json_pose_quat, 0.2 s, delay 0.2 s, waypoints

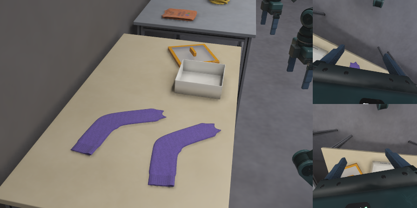R 410 -384 238, 0 0 -100, 0 100 0, 110. L 474 73 238, 0 0 -100, 0 100 0, 110. Base. Camera 1070 1093 818, -10 -83 -55, -99 10 3
{"right": {"position": [0.410, -0.384, 0.238], "rotation": [0.000, 0.000, 1.000, 0.000], "gripper": 0.110}, "left": {"position": [0.474, 0.073, 0.238], "rotation": [0.001, 0.000, 1.000, 0.000], "gripper": 0.110}, "base": [0.000, 0.000, 0.000]}

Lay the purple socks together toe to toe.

{"right": {"position": [0.411, -0.384, 0.237]}, "left": {"position": [0.475, 0.073, 0.238], "rotation": [0.000, 0.000, 1.000, 0.000]}, "base": [0.102, 0.052, -0.119]}
